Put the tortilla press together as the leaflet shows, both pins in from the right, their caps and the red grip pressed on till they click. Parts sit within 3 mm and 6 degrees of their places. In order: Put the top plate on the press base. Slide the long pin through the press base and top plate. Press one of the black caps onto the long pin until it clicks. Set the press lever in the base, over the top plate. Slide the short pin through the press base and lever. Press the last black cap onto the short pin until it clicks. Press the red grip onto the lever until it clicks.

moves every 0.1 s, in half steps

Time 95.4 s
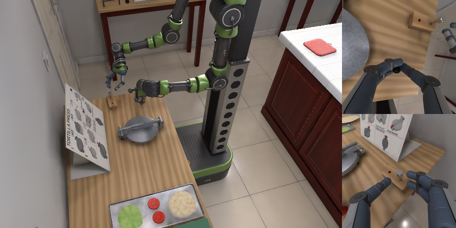C548 R418792565463556426410500544031t500475646i512524647m488523646e505740631 L458789537467592522467467589002t500510644i512500643m488483647e565744531

R502498501 L559454424542454461500
L559460423542454461500m500517493
L560470421540454460500
L561482419540454460500
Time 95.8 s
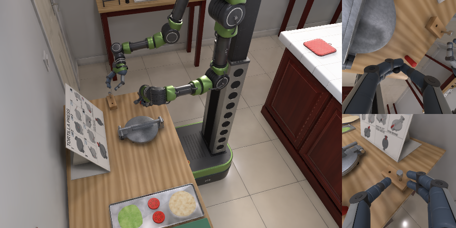C548 R418792565463556426410500544031t500475646i512524647m488523646e505740631 L469782523482590540433459562001t500510644i512500643m488483647e566744532

L561496419540454460500
L561508419542454461500
L562516417541454463500
L564524416542454461500
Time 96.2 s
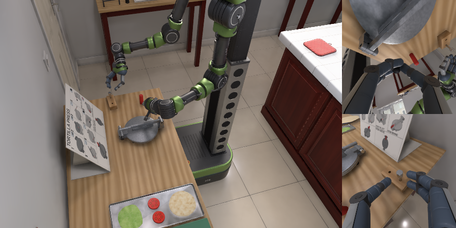C548 R418792565463556426410500544031t500475646i512524647m488523646e505740631 L480783509488581558411465531001t500510644i512500643m488483647e564744532

L566530417540454460500
L566532417540456460500
L565532419539456462500
L561532423538458464500
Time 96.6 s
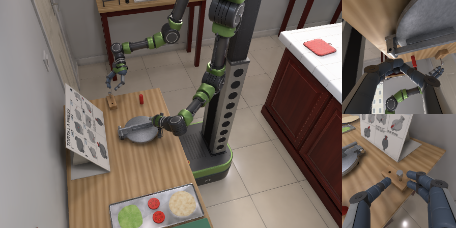C548 R418792565463556426410500544031t500475646i512524647m488523646e505740631 L491788495487567573401483498001t500510644i512500643m488483647e561744528

L553542439532462468500
L540554460526470474500
L522560487516482483500
L509556506
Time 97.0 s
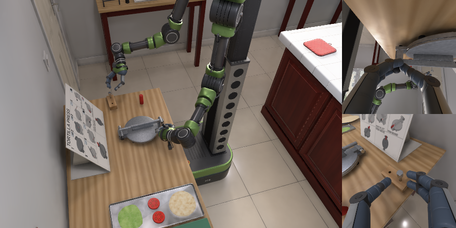C548 R418792565463556426410500544031t500475646i512524647m488523646e505740631 L497797489483557580402499480001t500510644i512500643m488483647e560743523

L500536511502498496500
L499518508t500495498i500499500m500515494
L500504504t500499500i500497502m500512496
Lt500498500
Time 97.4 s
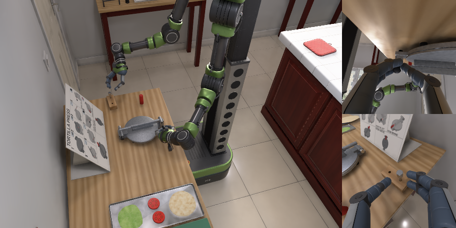C548 R418792565463556426410500544031t500475646i512524647m488523646e505740631 L497800490484557580402500480004t500512645i512499644m488484647e559743522

Li500498501m500511496
R501500498 Lt500495498m500509496
R497510490
R491518479
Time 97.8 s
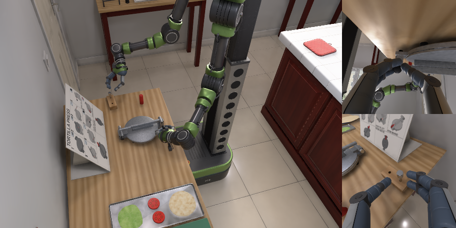C548 R418793564463556426410500544031t500475646i512524647m488523646e504739631 L497800490484557580402500480005t500512645i512497644m488484646e559743523

R487524473
R487526473t500505500i500496500m500496500
R490524477t500506500i500495500m500495500
R493520480t500506500i500495500m500495500
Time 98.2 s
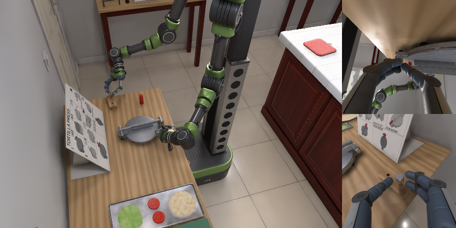C548 R415798560463556426410500544023t500480646i512520647m488520647e500738629 L496800490484557580402500480005t500512645i512497644m488484646e559743523

R496512488t500506500i500495500m500495500
Rt500506500i500495500m500495500
Rt500506500i500495500m500495500
Rt500506500i500495500m500495500
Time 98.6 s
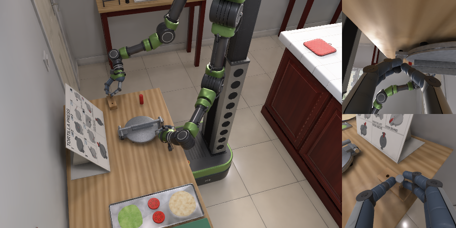C548 R415799558463556426410500544012t500486646i512516647m488514647e498737628 L497800490484557580402500480005t500512645i512497644m488484646e559743523

Rt500500499i500500499m500495500
Ri500500499m500495500
Rt500503499i500497499m500499500
Rt500511497i500493498m500497498
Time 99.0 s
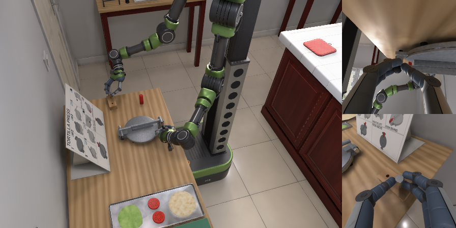C548 R415799558463556426410500544011t500486646i512516647m488512647e498737628 L497800490484557580402500480005t500512645i512497644m488484646e559743523

Rt500515495i500490497m500493497
Ri500489497m500492497
Ri500488496m500491496
R502496501m500490496
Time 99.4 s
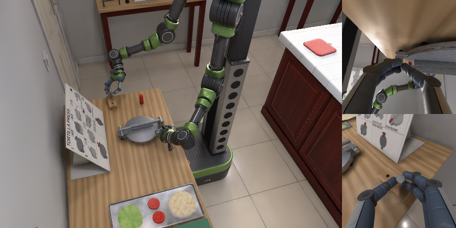C548 R415799558463556426410500544008t500488645i512515647m488512646e498737628 L497800490484557580402500480005t500512645i512497644m488484646e559743523

R502476501t500512495
R502454501
R504436500500500504500t500513494i500488495
R512434498502496512500m500490496
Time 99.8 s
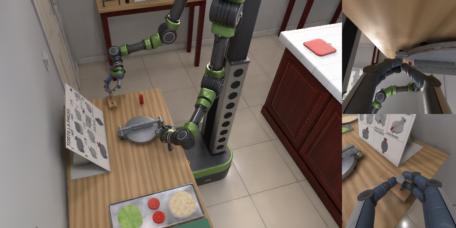C548 R415792558463556426410499544008t500489645i512515647m488512646e500738628 L497800490484557580402500480005t500512645i512497644m488484646e559743523

R522452494505492526500t500514494i500487495m500489496
R534476490509486542500t500515493i500486495m500488495
R544494488512480555500
R549500485515472560500
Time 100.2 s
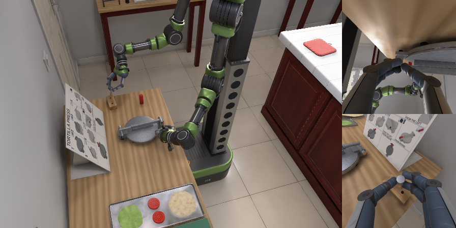C548 R420787556456550425410474535007t500489645i512515647m488512646e509741630 L497800490484557580402500480005t500512645i512497644m488484646e559743523

R549500485515466560500
R549500485515462558500
R546502486515458558500
R546502486516456556500
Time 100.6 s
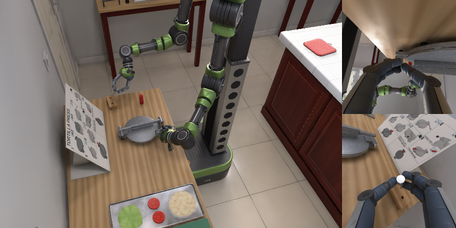C548 R427788554457543421418445515007t500489645i512515647m488512646e517742631 L497800490484557580402500480005t500512645i512497644m488484646e559743522

R546500486516456556500
R547500485517456554500
R547500485518458557500
R547500485519458555500
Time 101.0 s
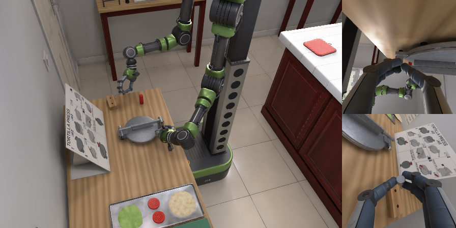C548 R436788550466538414443419486007t500489645i512515647m488512646e522743632 L497800490484557580402500480005t500512645i512497644m488484646e559743522

R546500486516458556500
R546500486517456554500
R546500486517456554500
R547500485517456554500
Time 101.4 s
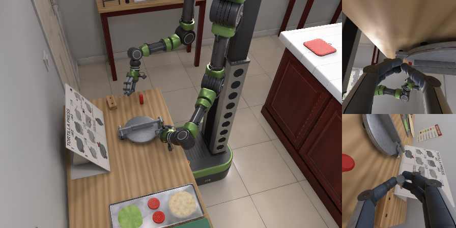C548 R444788548477538410478408467007t500489645i512515647m488512646e528744634 L497800490484557580402500480005t500512645i512497644m488484646e559743522

R545498484516456556500t500514494i500485494
R545498486516456556500
R545498486516458556500
R546498486516458556500
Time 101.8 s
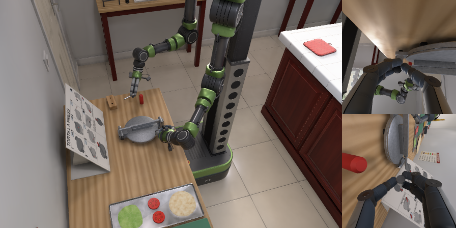C548 R452788545488541409519411458007t500489645i512515647m488512646e532744637 L497800490484557580402500480005t500512645i512497644m488484646e559743522

R547500485516458556500
R545498484516456556500
R547500485517456554500
R545498484517456554500
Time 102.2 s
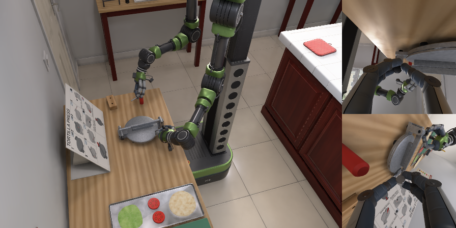C548 R459788542496546411553426459007t500489645i512515647m488512646e536744640 L497800490484557580402500480005t500512645i512497644m488484646e559743522

R547498485516458556500
R547498485516458556500
R547498485516456556500
R547498485517456554500
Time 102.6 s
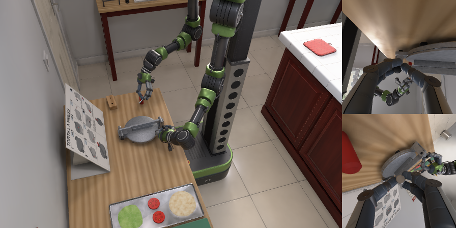C548 R468789539502556417585456472007t500489645i512515647m488512646e539743644 L497800490484557580402500480005t500512645i512497644m488484646e559743522

R548498483517456554500
R547500485517456554500
R545502484517456554500
R543504485518456552500
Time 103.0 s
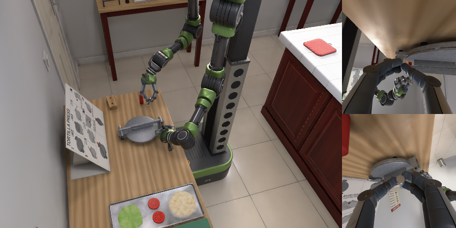C548 R475789536503565424599488494007t500489645i512515647m488512646e540743648 L497800490484557580402500480005t500512645i512497644m488484646e559743522

R543506485520456551500
R540512486521458549500
R537526483520464542500
R531540478514470534500
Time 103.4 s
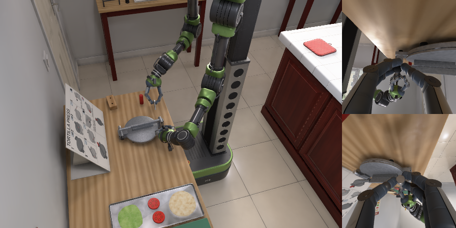C548 R482792533500575434597515517007t500489645i512515647m488512646e539743649 L497800490484557580402500480005t500512645i512497644m488484646e559743522

R523550475509482521500
R515550478
R510534487501498503500
hold
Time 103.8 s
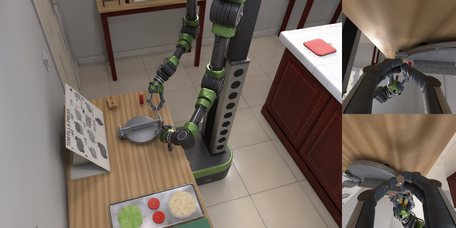C548 R484800529499577436595521524007t500489645i512515647m488512646e537743647 L497800490484557580402500480005t500512645i512497644m488484646e559743522

hold
hold
Rt500513495i500484493m500487495
hold
R499500502
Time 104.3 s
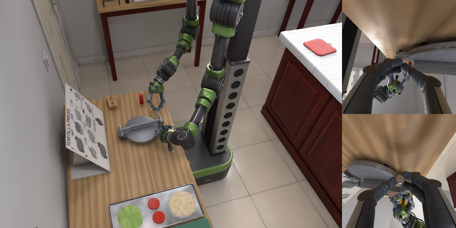C548 R484800529499577436595521524007t500488646i512514646m488511646e537743646 L497800490484557580402500480005t500512645i512497644m488484646e559743522

R498500504
hold
hold
hold
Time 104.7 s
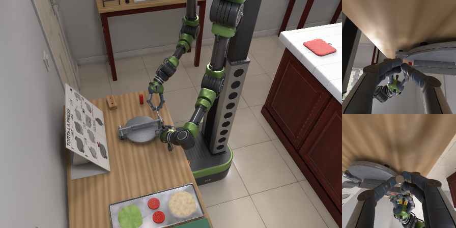C548 R484800530499577436595521524007t500488646i512513646m488511646e537743646 L497800490484557580402500480005t500512645i512497644m488484646e559743522

R503498497496496498500t500515493i500486494m500489495
R503498493492494499500
R504500491488494497500
R504500491490494498500
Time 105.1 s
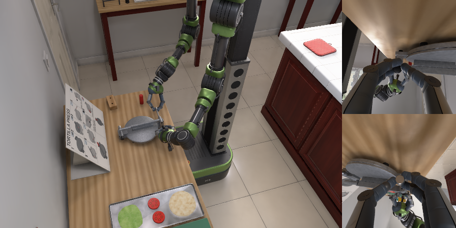C548 R484800528502574433594521526007t500488646i512514646m488511646e537743646 L497800490484557580402500480005t500512645i512497644m488484646e559743522

R504498495493496497500
hold
hold
hold
R500500500
